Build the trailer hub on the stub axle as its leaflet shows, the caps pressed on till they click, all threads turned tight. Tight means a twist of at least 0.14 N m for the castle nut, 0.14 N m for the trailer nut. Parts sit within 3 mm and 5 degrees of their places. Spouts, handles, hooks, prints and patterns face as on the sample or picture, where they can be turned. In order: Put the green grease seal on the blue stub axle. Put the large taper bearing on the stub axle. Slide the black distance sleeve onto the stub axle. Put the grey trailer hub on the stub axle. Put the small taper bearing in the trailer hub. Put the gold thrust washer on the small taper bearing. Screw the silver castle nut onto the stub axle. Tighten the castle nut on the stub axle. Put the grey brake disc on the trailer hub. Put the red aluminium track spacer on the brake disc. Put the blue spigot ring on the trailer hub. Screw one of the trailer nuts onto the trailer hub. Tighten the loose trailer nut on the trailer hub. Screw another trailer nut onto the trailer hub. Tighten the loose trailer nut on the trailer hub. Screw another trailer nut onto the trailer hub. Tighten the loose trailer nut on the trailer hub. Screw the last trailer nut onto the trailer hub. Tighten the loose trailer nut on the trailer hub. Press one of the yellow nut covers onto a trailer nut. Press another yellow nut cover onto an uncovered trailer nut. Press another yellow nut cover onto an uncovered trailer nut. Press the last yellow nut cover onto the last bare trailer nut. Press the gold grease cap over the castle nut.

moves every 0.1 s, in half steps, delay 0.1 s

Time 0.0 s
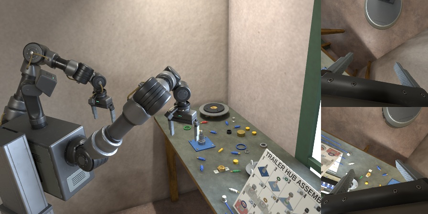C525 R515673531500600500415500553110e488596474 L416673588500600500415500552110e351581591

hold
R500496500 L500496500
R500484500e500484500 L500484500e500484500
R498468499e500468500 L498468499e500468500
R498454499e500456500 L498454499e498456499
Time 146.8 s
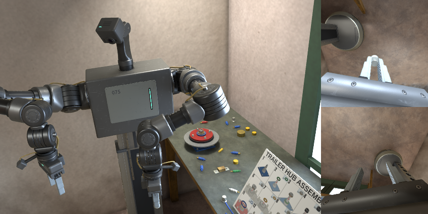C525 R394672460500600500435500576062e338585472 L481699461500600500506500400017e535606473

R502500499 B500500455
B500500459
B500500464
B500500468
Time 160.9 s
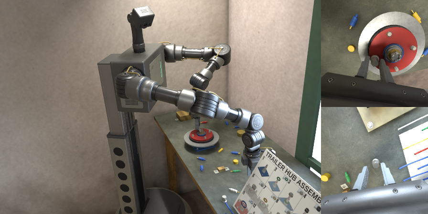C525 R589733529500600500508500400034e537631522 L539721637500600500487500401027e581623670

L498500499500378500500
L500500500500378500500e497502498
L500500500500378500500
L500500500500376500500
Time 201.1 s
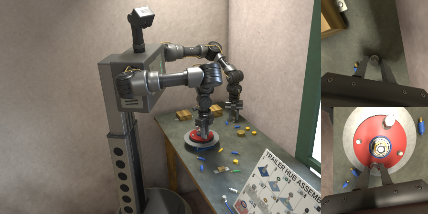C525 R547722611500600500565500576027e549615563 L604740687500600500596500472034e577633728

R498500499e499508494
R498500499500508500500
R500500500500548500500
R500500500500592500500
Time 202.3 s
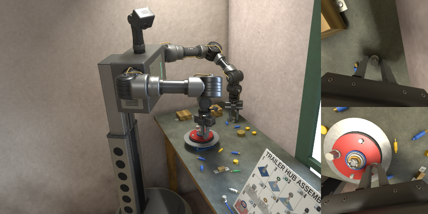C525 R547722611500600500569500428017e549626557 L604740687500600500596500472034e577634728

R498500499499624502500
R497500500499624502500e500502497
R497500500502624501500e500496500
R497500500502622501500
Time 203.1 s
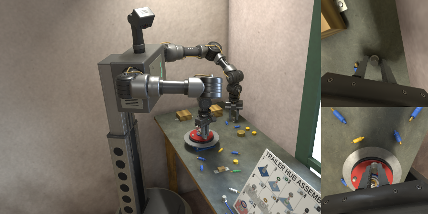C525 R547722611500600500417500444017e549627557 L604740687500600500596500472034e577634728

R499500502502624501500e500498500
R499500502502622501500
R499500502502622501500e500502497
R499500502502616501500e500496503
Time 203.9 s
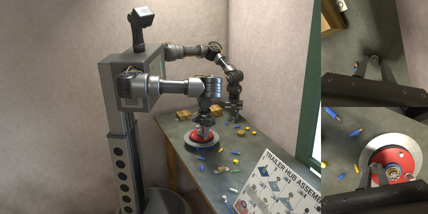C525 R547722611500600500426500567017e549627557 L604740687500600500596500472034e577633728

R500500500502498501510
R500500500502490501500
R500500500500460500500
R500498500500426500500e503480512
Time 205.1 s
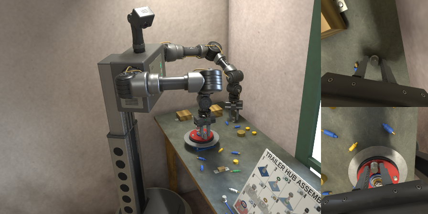C525 R547722611500600500405500468027e549620560 L604740687500600500596500472034e577633728

R500500500500512500500
R502500501500520500500
R502500501500526500500
R502500501500528500493
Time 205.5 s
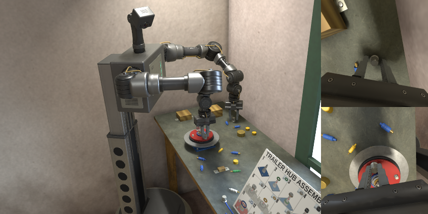C525 R547722611500600500402500478017e549621560 L604740687500600500596499472034e577633728

R502500501500528500500
R502500501500530500500
R502500501500530500500
R502500501500528500500
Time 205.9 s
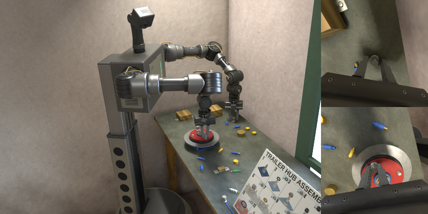C525 R547722611500600500400500498017e549623559 L604740687500600500596499472034e577633728

R502500501500522500500
R502500501500516500500
R500500500500494500500
hold
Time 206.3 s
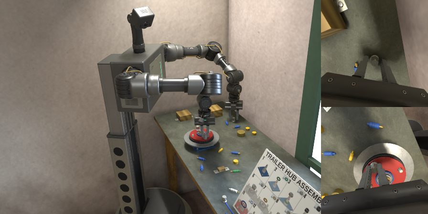C525 R547722611500600500400500510017e549624558 L604740687500600500596499472034e577633728

R500500500
hold
hold
L500500500500500500476
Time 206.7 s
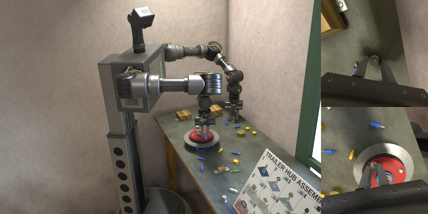C525 R547722611500600500400500506017e549624558 L604740687500600500596500472034e577633728

L500500500
hold
hold
hold
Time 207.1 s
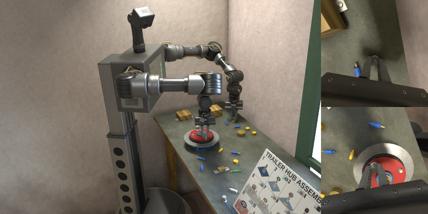C525 R547722611500600500400500506017e549624558 L604740687500600500596500472017e577633728

hold
R498500499500500500510 L498486499500500500493
R498500499500500500508 L497464498500498500500
L486444482500492500500
L470436460500482500500
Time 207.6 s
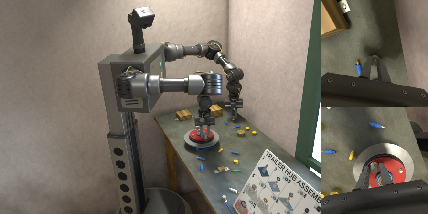C525 R547722611500600500400500506025e549624558 L603736687500600499596499473017e577632729

L449442438502474501500
L433452419502468501500e517482460
R500488500 L423464406502464501500e521486444
R501464498 L421470402500462500500
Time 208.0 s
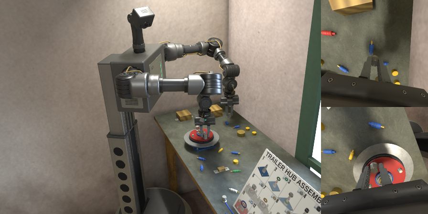C525 R547722611500600500400500506025e549624558 L592724673501600500600499492017e578627726

R501448488500494500500 L419472401499460502500
R502444470500488500500 L419472401499460502500e521490404
R501458441500482500509 L419474401499460502500e519474390
R503478411500476500500 L421474402500460500500e512474385
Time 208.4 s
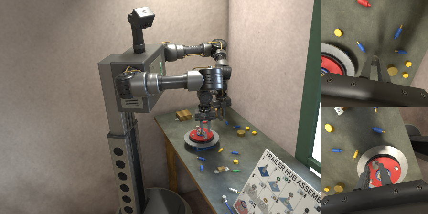C525 R548712607500600500400500500025e548616555 L576719653501600500598499520017e583625710

R507498389500470500500 L421476402499462502500
R509512380500466500500 L423484406499466502500
R507520379499462502500e461498394 L435500423500474500500e495486392
R508518377500462500500e453498398 L456516448500482500500e492494420
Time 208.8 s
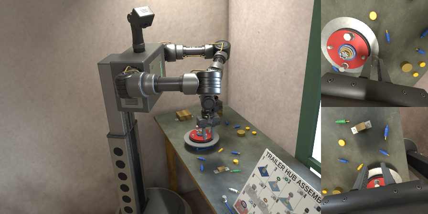C525 R549712585500600500402500478034e543613535 L559715633500600500590500544017e584622686

R510518375500460500500e448498402 L479520472500490500500
R508520377500460500500 L492512491499496502500
R509518380500460500500
R507518379500460500500
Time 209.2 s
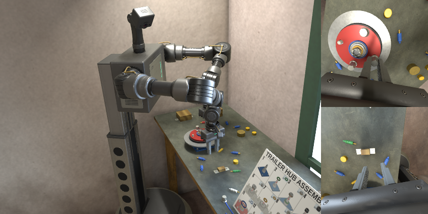C525 R551716559500600500412500452034e533613515 L555718628500600500587500550017e583622675

R507518376498460499500e436516425
R508520374498460499500e433520429 L498500499
R508522374500460500500e435526437
R508520377500462500500e439522445
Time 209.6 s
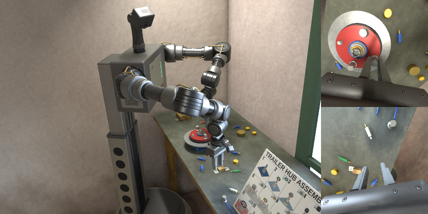C525 R552720533500600500429500429034e520616499 L555718628500600500587500550017e583623675

R508526382500464500500e451522459
R507536393498468499500e462534470
R506544418498474499500e475538484
R503548452498482499500e491532496
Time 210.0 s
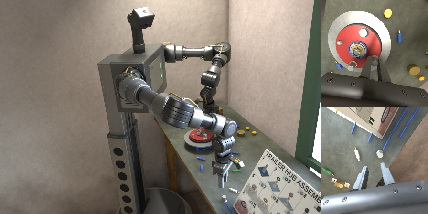C525 R554727510500600500448500415034e509621490 L555718628500600500587500549017e583623675

R502538477498490499500
hold
hold
hold
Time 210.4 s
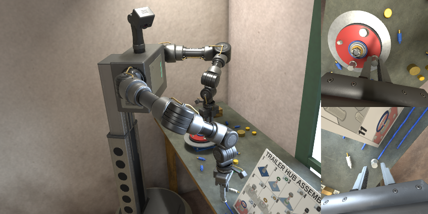C525 R554733505500600500454500411034e508626490 L555718628500600500587500549017e583623675

R499500502500500500500
R500500500
L500502500
L502506501
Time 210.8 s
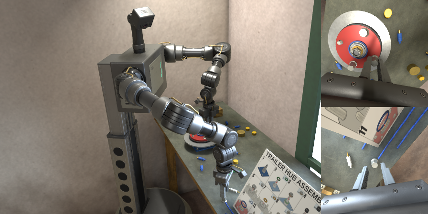C525 R554733505500600500454500411034e508626490 L555718628500600500587500549017e583623675

L500516500
L500522500500508500500
L500516500500548500500
L500508500502594501500e499492494
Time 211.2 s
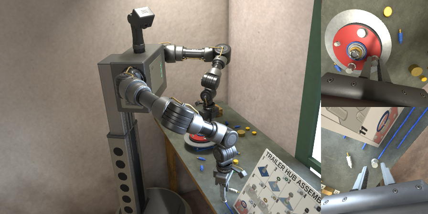C525 R554733505500600500454500411034e508626490 L555721628500600500589500545017e583625675

Re502498501 L500502500500620500500e498482489
L500502500500626500500
L500502500500624500500
L500502500500624500500e498484489
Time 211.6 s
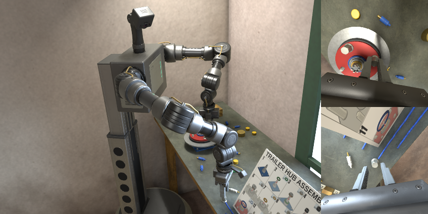C525 R554733506500600500454500411034e508626490 L556721628500600500593500464017e582622674

L500502500500624500500
L500502500501624498500
L500502500501624498500e496482485
L500502500500624500500
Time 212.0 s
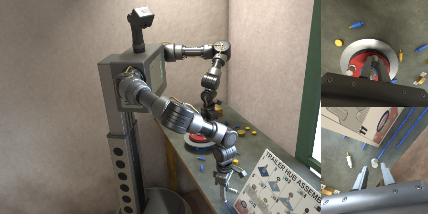C525 R554733505500600500454500411034e508626490 L556721628500600500532500405017e582619672

L500502500501626498500
L500502500501626498500e494484481
L500502500501624498500
L498502499501626498500
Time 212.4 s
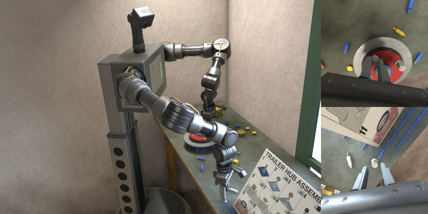C525 R554733505500600500454500411034e508626490 L556721628500600500447500415017e581616670

L498502499500626500500e495482486
L498502499500624500500
L498502499500624497500e500504497
L500502497498624499500
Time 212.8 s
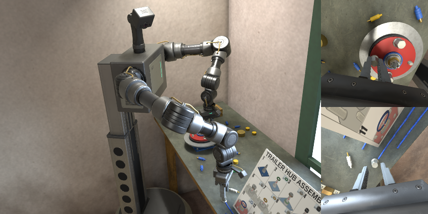C525 R554733505500600500454500411034e508626490 L556721628500600500401500489017e580612667

L500502497500624500500
L500502497498626499500e500506500
L500502497498626499500
L500502497500624500500
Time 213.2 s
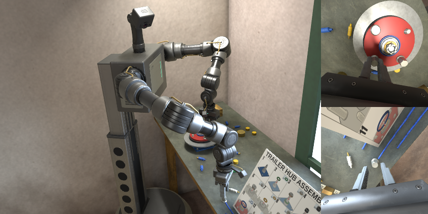C525 R554733505500600500454500411034e508626490 L556721628500600500428500569017e580612667

L500502497500626500500
L500502497498618499500
L500502497499576502500
L500502497499530502500
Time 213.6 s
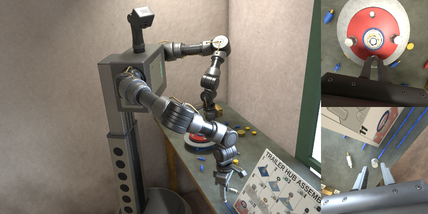C525 R554733505500600500454500411034e508626490 L556722628500600500503500600017e580611666

hold
hold
L500500497500498500510
L500500497500490500500
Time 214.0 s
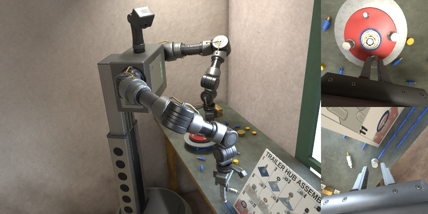C525 R554733506500600500454500411034e508626490 L556722628500600501509499600017e580610666

L500500497497450500500
L500500500497406500500
L500500503500382500500e505512511
L500500500500378500500
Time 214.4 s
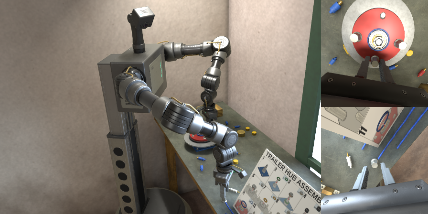C525 R554733505500600500454500411034e508626490 L556722628500600500466500594027e580612667

L498498499500380500500
L500498500500378500500
L500500500500378500500
L500502500500378500500e503516510
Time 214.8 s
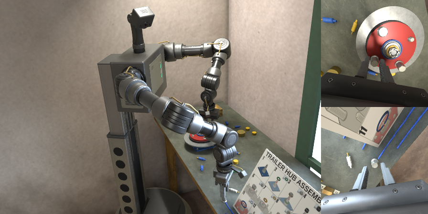C525 R554733505500600500454500411034e508626490 L556721627500600500406500535027e581615669

L500500503500378500500
L500498500500378500500
L500500500500378500500e502516507
L500500500500378500500
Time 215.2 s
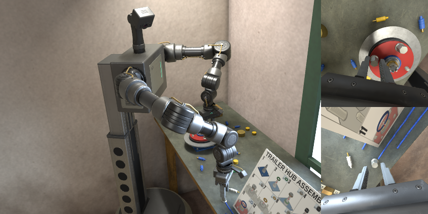C525 R554733505500600500454500411034e508626490 L556721628500600500413500451027e582619672

L499500502500376500500
L499502502500376500500
L500500500500378500500e500510503
L500500500500380500500
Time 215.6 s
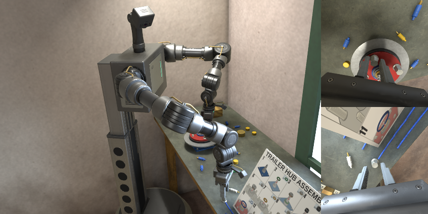C525 R554733505500600500454500411034e509626490 L556722628500600500482500402027e582623674

L500500500500378500500
L500500500500378500500
L500500500500378500500
L500500500500378500500e500506503
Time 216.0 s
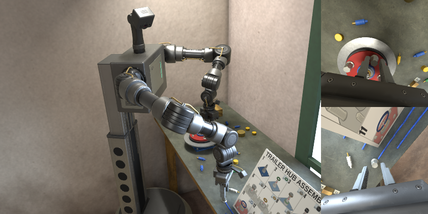C525 R554733505500600500454500411034e508626490 L556722628500600500563500422027e583626675

L500500500500376500500e499486492
L500500500500378500500
L498500499500378500500
L499500502500386500500e501512506
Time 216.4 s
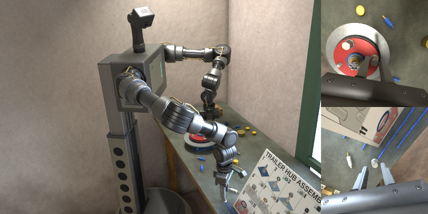C525 R554733505500600500454500411034e508626490 L556722628500600500600500499027e582626675

L500500500500426500500
L500500500500470500483
hold
L500498500500508500500
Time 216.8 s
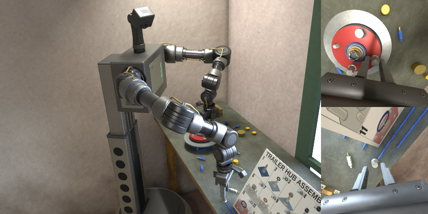C525 R554733505500600500454500411034e508626490 L556722628500600500591500542026e582628675

L499500502500550500500
L499500502500594500500
L499500502500620500500e499482492
L499500502502624501500
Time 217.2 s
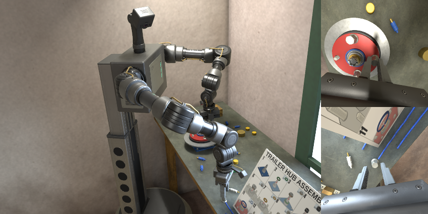C525 R554733505500600500454500411034e508626490 L556722628500600500600500499017e582627675

L500500500502624501500
L500500500500624500500
L502500501500624500500e498480489
L502500501500624500500
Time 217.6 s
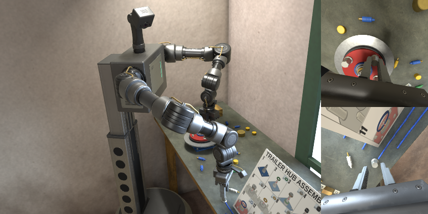C525 R554733505500600500454500411034e508626490 L555722628500600500563500422017e582624674

L503500500501626498500
L503500500501624498500
L503500500500624500500e497480488
L501500498500626500500
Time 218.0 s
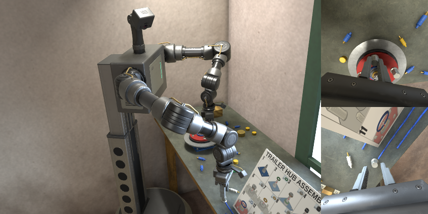C525 R554733505500600500454500411034e508626490 L555722628500600500479500402017e582620672

L501500498501626498500
L501500498500624500500e495480484
L501500498500624500500
L500500497498624499500
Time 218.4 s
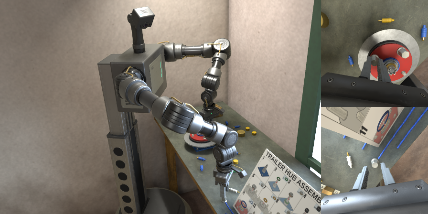C525 R554733506500600500454500411034e508626490 L556722628499600500411500455017e581616670

L500500497498624499500
L500500497500624500500e493482482
L498500499500626500500e498494493
L497500498498624499500
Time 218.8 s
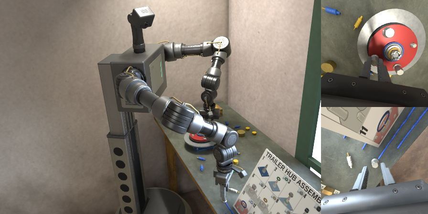C525 R554733506500600500454500411034e508626490 L556722628500600501408500540017e580612667

L497500498500624500500
L497500498500624500500
L496500499500628500500
L496500499500618500500
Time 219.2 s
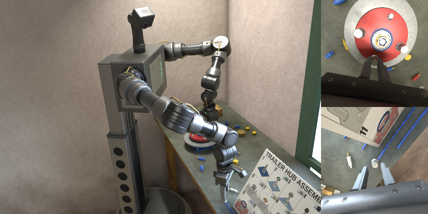C525 R554733505500600500454500411034e508626490 L556722628500600500473500596017e580611666

L496500499500576500500
L497500500499530502500
hold
hold
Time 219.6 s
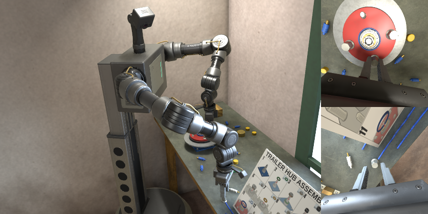C525 R554733505500600500454500411034e508626490 L556722628500600500518500598017e579609665

L496500502500500500510
L496500502500490500500
L496500502499450502500
L498498499499406502500
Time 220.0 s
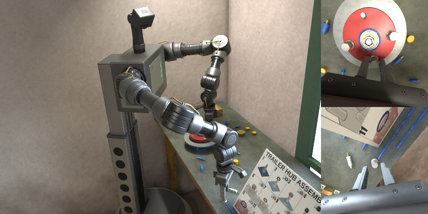C525 R554733505500600500454500411034e508626490 L556722628500600500512500599027e579609665

L500500500500382500500
L500500500500378500500e505516511
L500500500500378500500
L500500500500378500500
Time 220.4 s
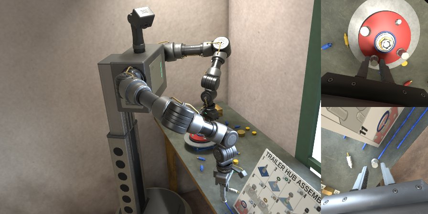C525 R554733505500600500454500411034e508626490 L556722628500600500436500577027e581613668

L500500500500378500500
L500500500500380500500e502512507
L500500500500378500500
L500500500501378498500
